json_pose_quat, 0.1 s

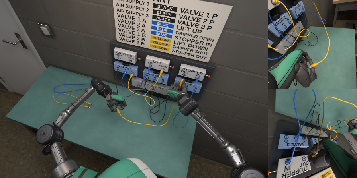R 688 -59 339, 100 -1 -1, 0 58 -81, 2, tips 16 38 124, 24 53 125, 6 57 127, -10 43 56, -22 42 51. L 512 240 170, -36 -6 -93, -69 69 22, 2, tips 18 -34 106, 18 -57 107, 6 -45 63, -10 -42 57, -22 -42 51. Base. Camera 42 -32 1104, 56 20 -80, 34 -94 -1
{"right": {"position": [0.688, -0.059, 0.339], "rotation": [0.625, -0.322, 0.634, -0.323], "gripper": 0.002, "thumb": [0.016, 0.038, 0.124], "index": [0.024, 0.053, 0.125], "middle": [0.006, 0.057, 0.127], "ring": [-0.010, 0.043, 0.056], "little": [-0.022, 0.042, 0.051]}, "left": {"position": [0.512, 0.240, 0.170], "rotation": [0.179, 0.389, -0.902, -0.045], "gripper": 0.002, "thumb": [0.018, -0.034, 0.106], "index": [0.018, -0.057, 0.107], "middle": [0.006, -0.045, 0.063], "ring": [-0.010, -0.042, 0.057], "little": [-0.022, -0.042, 0.051]}, "base": [0.000, 0.000, 0.000]}

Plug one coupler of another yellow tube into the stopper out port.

{"right": {"position": [0.687, -0.059, 0.339], "rotation": [0.625, -0.322, 0.633, -0.323], "gripper": 0.000, "thumb": [0.017, 0.051, 0.120], "index": [0.022, 0.048, 0.123], "middle": [0.006, 0.046, 0.122], "little": [-0.021, 0.042, 0.051]}, "left": {"position": [0.522, 0.224, 0.198], "rotation": [0.198, 0.323, -0.922, -0.074], "gripper": 0.000, "thumb": [0.018, -0.037, 0.104], "index": [0.019, -0.054, 0.106], "little": [-0.021, -0.041, 0.052]}}
